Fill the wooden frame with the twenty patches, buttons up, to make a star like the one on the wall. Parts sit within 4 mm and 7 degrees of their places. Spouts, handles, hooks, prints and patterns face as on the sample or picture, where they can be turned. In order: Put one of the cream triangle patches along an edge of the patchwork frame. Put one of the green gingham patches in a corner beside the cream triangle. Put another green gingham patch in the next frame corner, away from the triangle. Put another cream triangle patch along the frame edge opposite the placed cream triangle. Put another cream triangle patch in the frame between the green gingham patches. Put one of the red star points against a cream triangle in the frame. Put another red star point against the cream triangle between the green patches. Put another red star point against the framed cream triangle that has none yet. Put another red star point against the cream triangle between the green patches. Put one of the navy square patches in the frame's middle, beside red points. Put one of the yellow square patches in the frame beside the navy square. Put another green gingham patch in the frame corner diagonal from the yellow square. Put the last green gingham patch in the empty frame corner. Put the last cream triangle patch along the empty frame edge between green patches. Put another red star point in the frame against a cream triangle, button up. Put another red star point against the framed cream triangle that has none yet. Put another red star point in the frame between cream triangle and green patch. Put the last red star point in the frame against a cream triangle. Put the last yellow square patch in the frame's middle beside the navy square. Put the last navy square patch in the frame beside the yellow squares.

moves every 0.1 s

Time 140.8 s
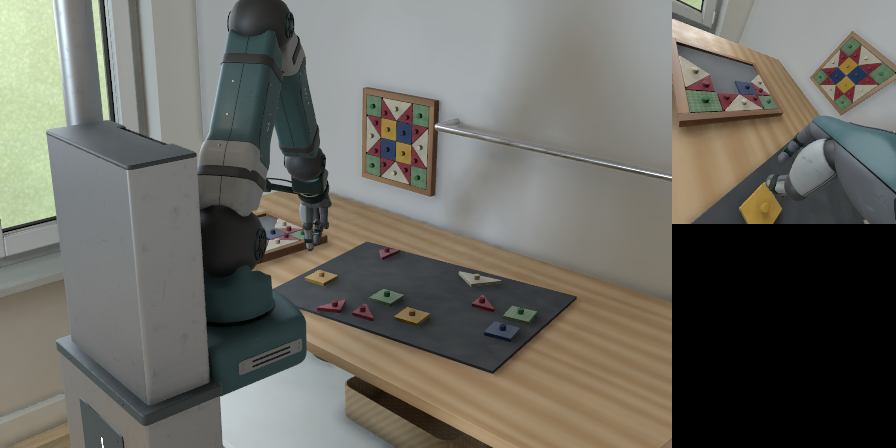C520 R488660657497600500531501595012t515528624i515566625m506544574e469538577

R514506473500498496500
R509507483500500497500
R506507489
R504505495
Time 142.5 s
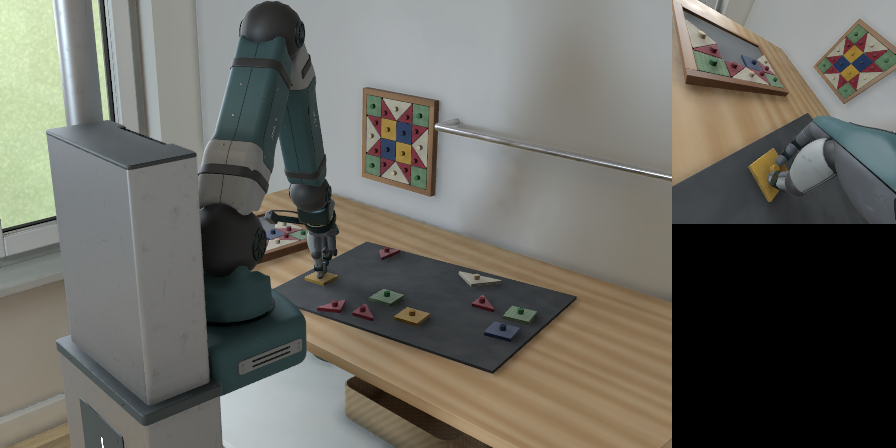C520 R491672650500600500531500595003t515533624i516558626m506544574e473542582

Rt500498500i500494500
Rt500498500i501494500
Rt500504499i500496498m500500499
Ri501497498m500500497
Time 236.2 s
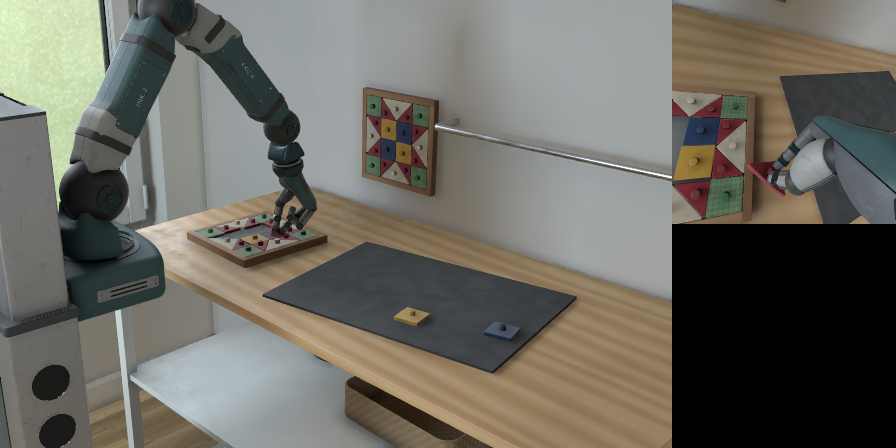C520 R469657677451587508587548511000t515533625i517551625m507544568e424536622

R471499531503459487500
R470500530503460486500
R468501530504460486500
R467502529503461485500
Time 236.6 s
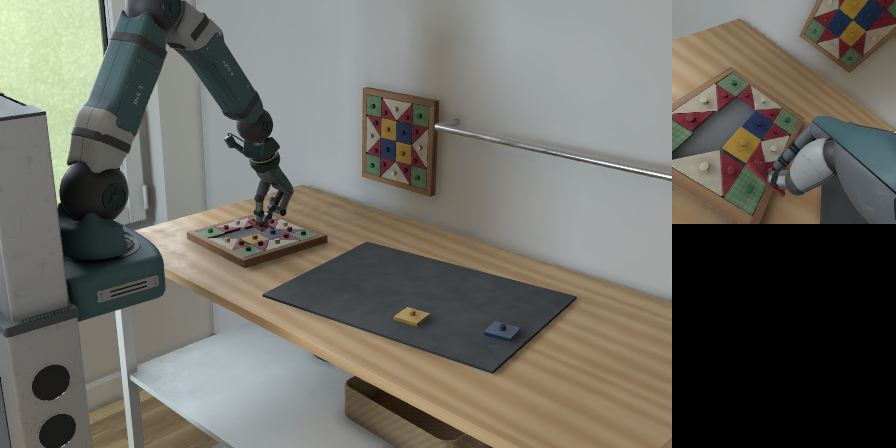C520 R458657689471595488573530561000t515533625i517551625m507544568e418536625

R466502529503461484500
R464503527503462484500
R464504526503463483500
R465505523504466484500
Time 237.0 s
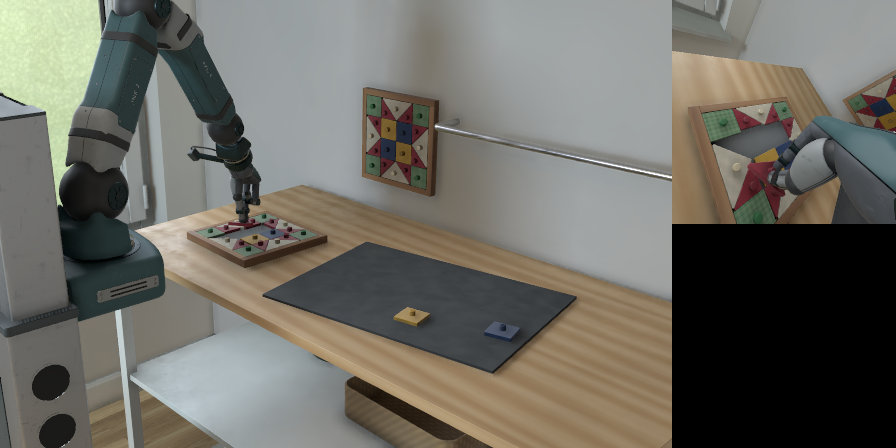C520 R446659700502599484534514593000t515533625i517551625m507544568e412536629

R468506521504470485500
R473507516503478489500
R479508512501485493500
R486508509501491496500
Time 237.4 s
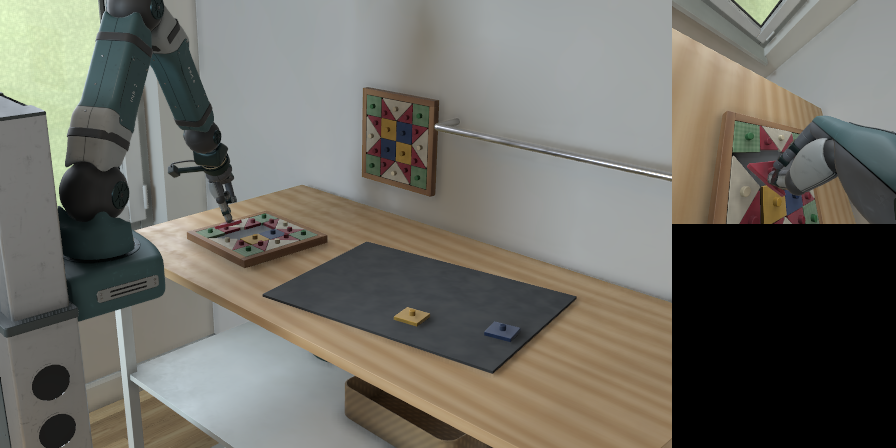C520 R436661707523597492503507600000t515533625i517551625m507544568e409537633

R491508506501495498500
R495505503
hold
hold
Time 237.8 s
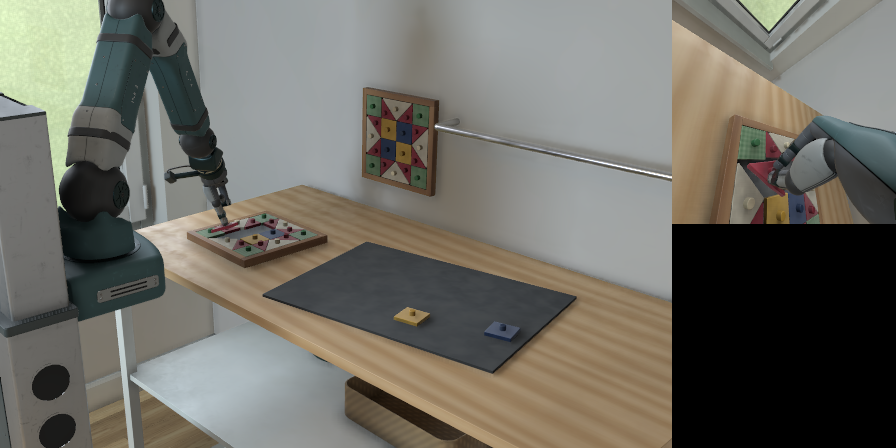C520 R434664709525597494498507600000t515533625i517551625m507544568e408538635

hold
hold
R500503500501503502500
R501507501502506503500
R502510501502507504500
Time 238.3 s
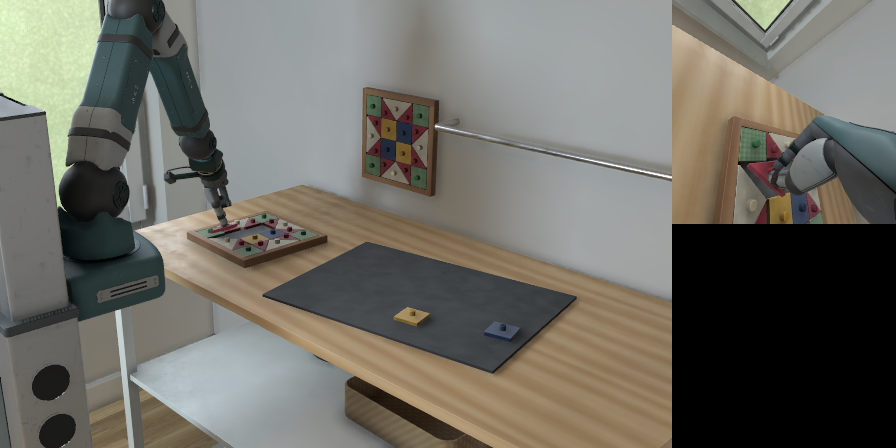C520 R434665709522597494502505600000t515533625i517551625m507544568e409539636

R502510501502506503500
R501508500502504502500
R500507499
R498504499500500500500
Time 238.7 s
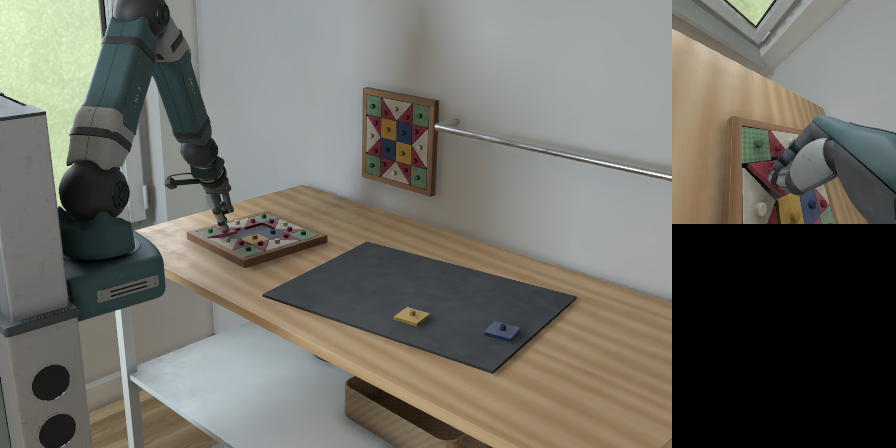C520 R434669709519598495508503600000t515533625i517551625m507544568e410540639

R497502499
R496501499500499500500
R496502499
R498502499
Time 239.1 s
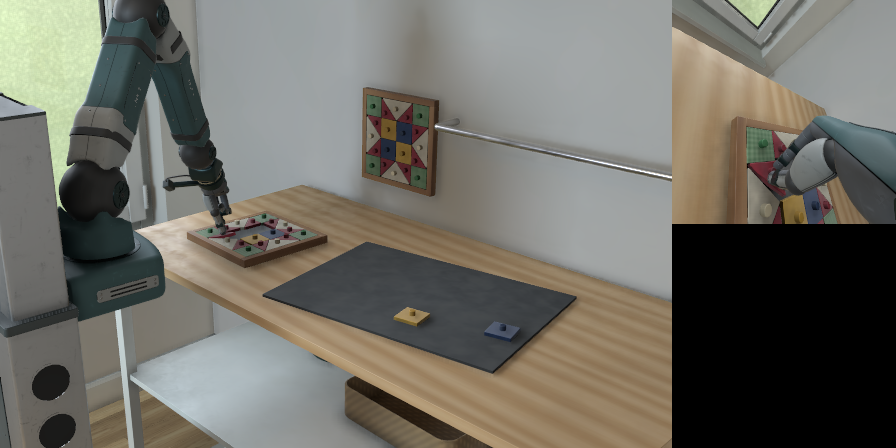C520 R433669709519598495507503600000t515533625i517551625m507544568e410541639

Rt501504499
R500501500t500501499
Rt500499500
Rt500497500i499504501
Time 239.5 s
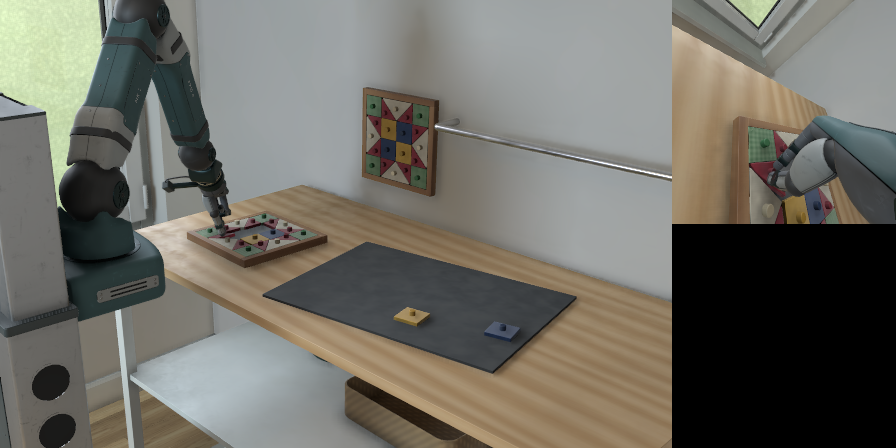C520 R432670709519598495507503600001t515532625i517551625m507544568e410541639

Rt500496500i499506501
Rt500489499i498520500m500500503
Rt500491499i498518499m500499504
Rt500498500i499511499m500499505
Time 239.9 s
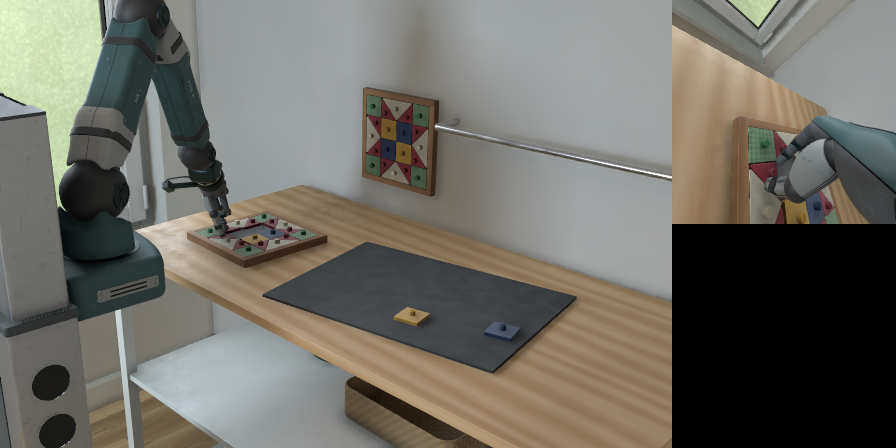C520 R432670709519598495507503600016t515523624i515565626m507544571e410541639

Rt500504500i500502499m500500502
Rt500505500i500499500m499500502
hold
Ri500499500
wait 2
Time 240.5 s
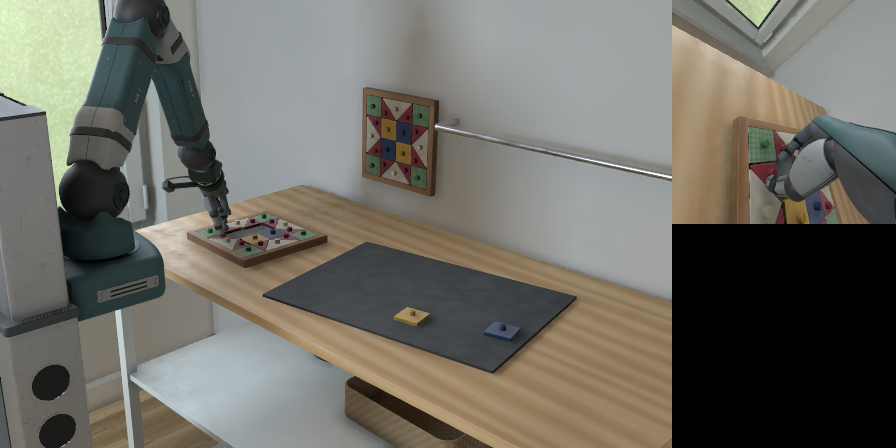C520 R432670709519598495507503600013t515527624i515567625m506543574e410541639

R500492499
R503484497500501500500
R515480486500505500500
R529481474500510501500
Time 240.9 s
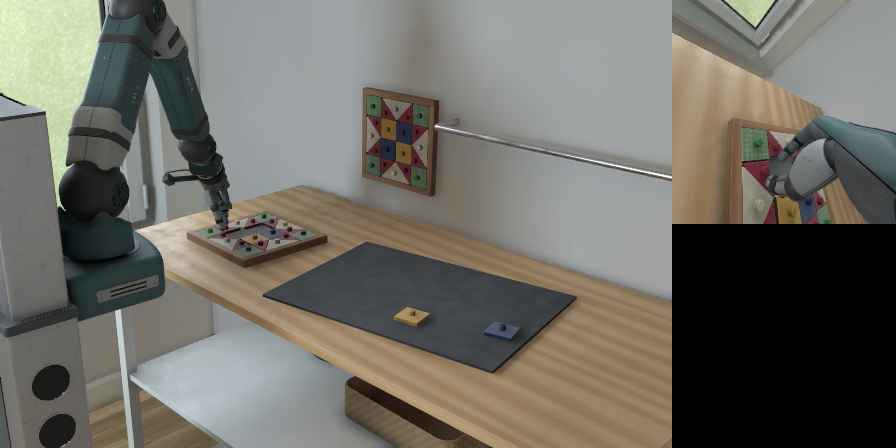C520 R434665706519598495510503599013t515527624i515567625m506543574e409538635

R542484463501515502500
R549487456501519502500
R554491452501521502500
R555493451501522502500
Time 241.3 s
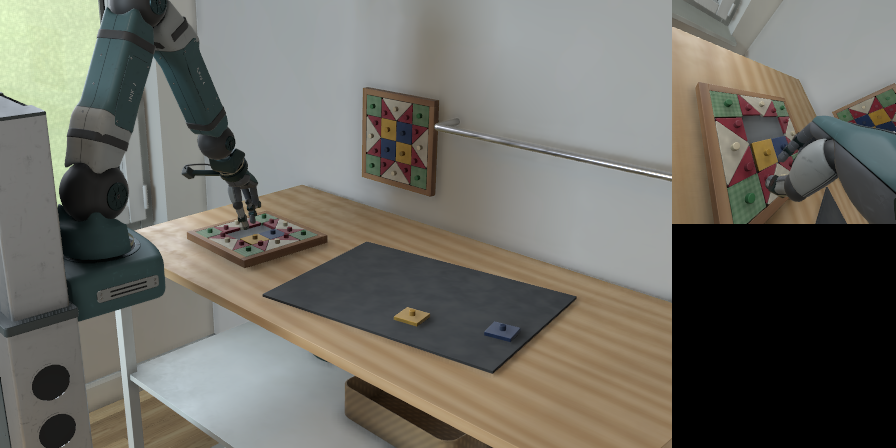C520 R452659690514599493534502594013t515527624i515567625m506543574e413533623

R555495450501522502500
R555496448501523502500
R555497447502523502500
R555497447502523501500
